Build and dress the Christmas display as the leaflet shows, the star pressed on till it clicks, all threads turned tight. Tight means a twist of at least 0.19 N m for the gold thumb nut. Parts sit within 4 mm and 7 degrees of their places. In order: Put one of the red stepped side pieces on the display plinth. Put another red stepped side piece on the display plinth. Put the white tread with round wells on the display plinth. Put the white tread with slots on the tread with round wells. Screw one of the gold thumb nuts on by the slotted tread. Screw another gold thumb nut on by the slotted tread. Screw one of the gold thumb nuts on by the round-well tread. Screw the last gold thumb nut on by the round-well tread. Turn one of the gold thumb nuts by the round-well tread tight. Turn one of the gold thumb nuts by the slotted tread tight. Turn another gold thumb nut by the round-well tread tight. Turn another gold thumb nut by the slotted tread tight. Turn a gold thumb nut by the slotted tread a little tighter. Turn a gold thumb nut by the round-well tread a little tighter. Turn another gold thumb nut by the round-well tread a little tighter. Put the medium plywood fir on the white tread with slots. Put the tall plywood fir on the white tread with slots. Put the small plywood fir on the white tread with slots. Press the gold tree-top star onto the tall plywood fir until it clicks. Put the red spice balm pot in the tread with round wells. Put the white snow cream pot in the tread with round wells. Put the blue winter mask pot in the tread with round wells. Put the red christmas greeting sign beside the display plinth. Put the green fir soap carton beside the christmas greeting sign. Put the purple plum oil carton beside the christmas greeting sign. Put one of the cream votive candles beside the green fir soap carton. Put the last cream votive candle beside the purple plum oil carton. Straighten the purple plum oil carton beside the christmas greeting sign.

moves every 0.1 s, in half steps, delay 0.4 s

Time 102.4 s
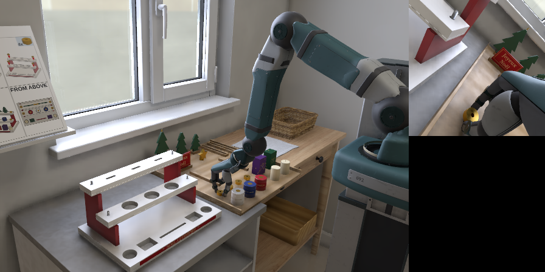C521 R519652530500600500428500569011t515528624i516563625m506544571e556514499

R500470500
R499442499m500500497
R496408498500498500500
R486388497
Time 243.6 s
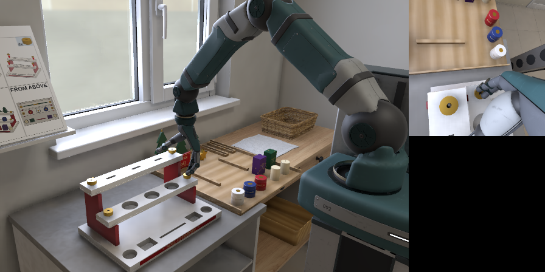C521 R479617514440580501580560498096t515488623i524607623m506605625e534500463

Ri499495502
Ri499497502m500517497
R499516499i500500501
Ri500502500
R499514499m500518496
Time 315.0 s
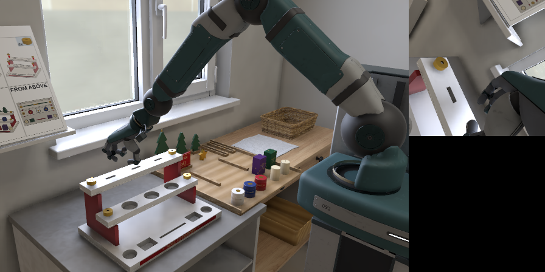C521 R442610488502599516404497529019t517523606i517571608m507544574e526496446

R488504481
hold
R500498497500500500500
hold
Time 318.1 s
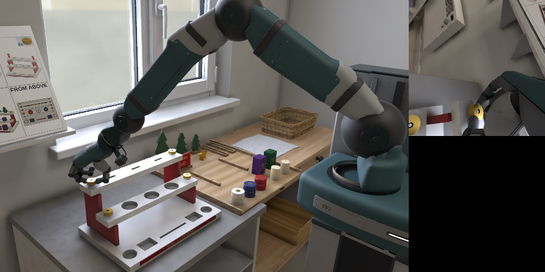C521 R427616471500596527400500500010t517529606i518565607m507544571e516503439

Rt500506498i501493497
R500500500499502501500t501509497i502491496m500500498
R500500500490512501500t501509496m500501498
R501502499482522501500t501511496i502490496m500501498
R500502500477528502500t501509496i501491496m500501498
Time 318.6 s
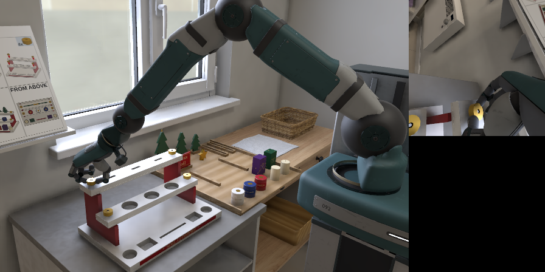C521 R427616471500596527400500500010t518530606i517565608m507544567e516503439

R500500500479530504500
R501500499480528505500m500500499
R503500500480528505500t504512495i502489495
R503502500479530506500t504514494i502487494
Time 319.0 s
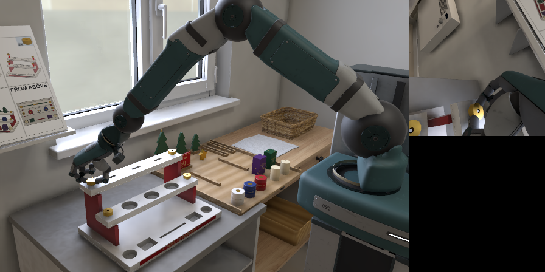C521 R427616471501598520400499509010t516530606i518565608m507545565e515504439

R503502500480530508500t505516493i503485493
R503502500481528509500t505518491i503484491
R503502500483526508500t506519490i504482490
R503502500489516505500t506520489i504481489
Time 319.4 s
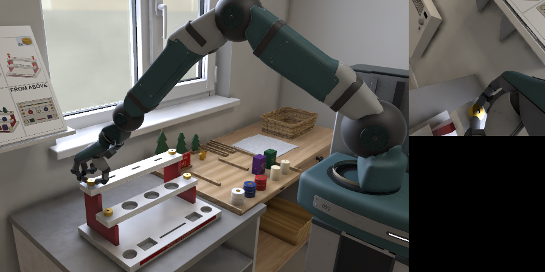C521 R427616470500600502406500533010t515530606i518565608m507545563e516504440

hold
hold
Rt505516493i503485493
Rt502506498i501495498
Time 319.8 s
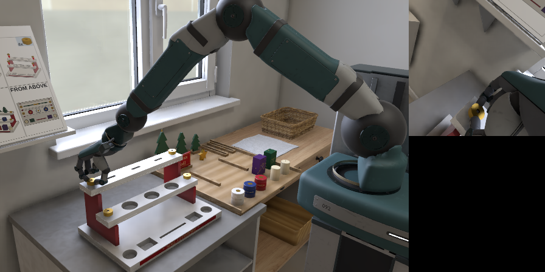C521 R427616469494599490413500550010t515530606i517565608m507545563e516503440

Rt500499500i500501500
R500502500500500500500t499496500i499503500
R500502500t499494500i499505500
Rt501493501i499505500m500499505
Rt502496500m500500506
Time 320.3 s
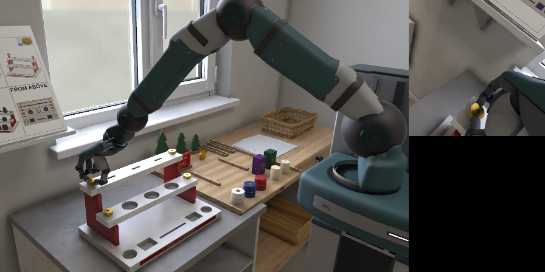C521 R427616469492599489415499552010t515530606i518565608m507545563e516503440

Ri500501500m500500506
Rm500500506
Rt501500500
Rm500499504
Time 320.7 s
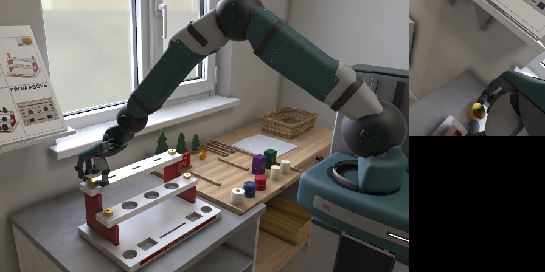C521 R427617469492599488415500552018t515524607i517570608m507544566e516504440

hold
hold
R500498500519474496500
R499498499540448493500
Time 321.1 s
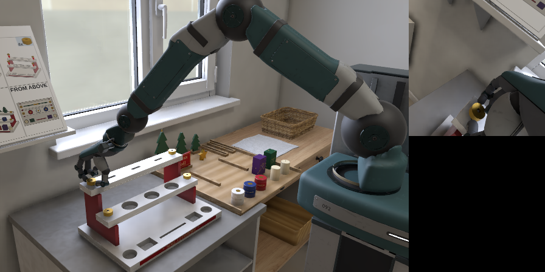C521 R427617469492599489415500552019t516523606i517571608m507544573e516504441

R499498499547440492500
R499498499548440490500
R499500499548440490500
R499500499546446490500
R499500499528468495500
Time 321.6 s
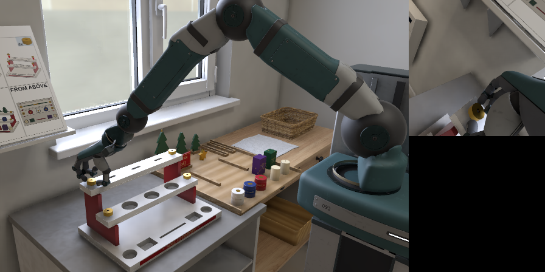C521 R427616470496600502406496535019t517523606i517571608m507543574e516503440

R500500500510488499500
hold
hold
R501500499
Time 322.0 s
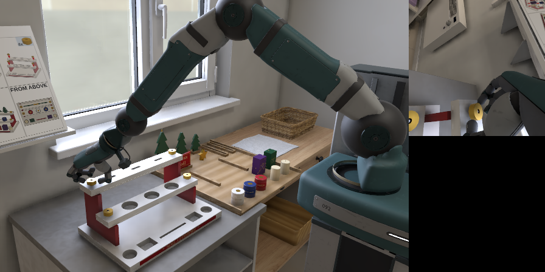C521 R426616471495593536401499490019t517523606i517571608m507543574e516503438

R504500499t501505500i501495500
hold
Ri501495500
Ri500499500
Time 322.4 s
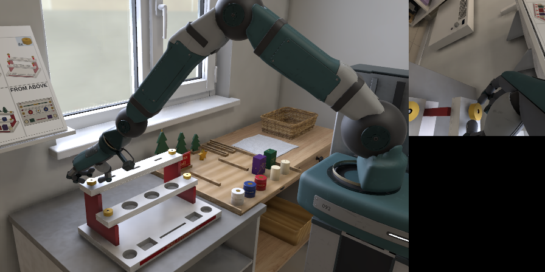C521 R426616471493591540401500485019t517523606i517571608m507543574e516503438

Rt500501500
Rt500502500
Rt500503500
Rt500501500
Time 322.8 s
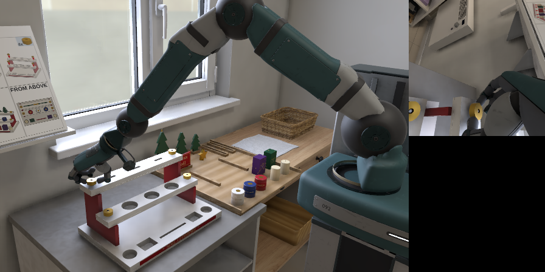C521 R427616471493592540401500485012t518528606i518566608m507543574e516503438

Rt500501499i500496499m500500499
Rt500503498i501494498m500500497
Rt500505498i501493497
Rm500500497
Rt501505498i501493497m500500497
Rm500500497
Rm500500497
Rt501507497i502491496m500500497
Rt502513494i503486493m500500497
R501500499497502500500t502519491i504481490m500500497
R503500500492510500500i504481489
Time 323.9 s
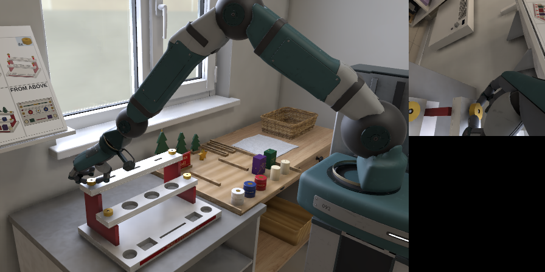C521 R427616471493592540401500485009t518530606i517565608m507544568e516503438

R501500501484516498500t502519490i504480489m500501498
R501500501482520498500
R501500501482522498500
R501500501483522499500m500501499
R503500500483522499500
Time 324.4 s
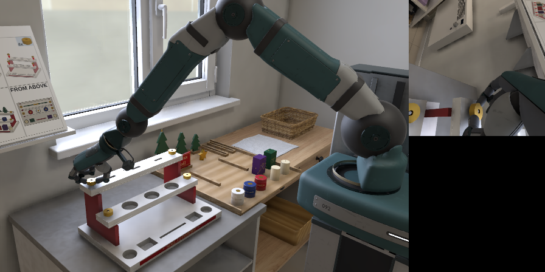C521 R427616471495593537401499488009t517531606i517565608m507544565e516503438

R503500500483522499500
R503502500484522501500
R503502500486520502500t506520488
R503502500486522502500
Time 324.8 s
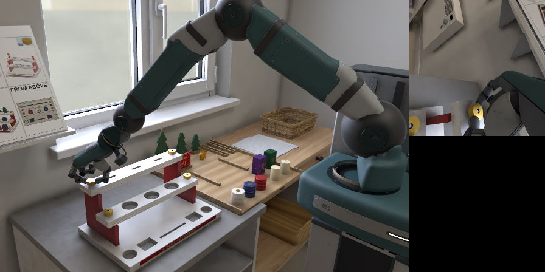C521 R427616471500597525400499503010t515530607i519565608m507545563e516503439

R503502500484522504500
R503502500484522504500
R503502500484522504500
R503502500486520502500
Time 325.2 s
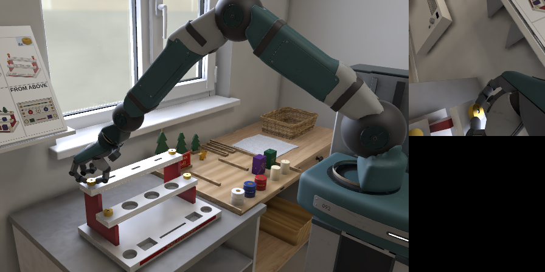C521 R427616470501599512402499520010t514531607i519565608m507545563e516504440

R503502500491512503500t509520488
hold
hold
Rt508516492i501485493
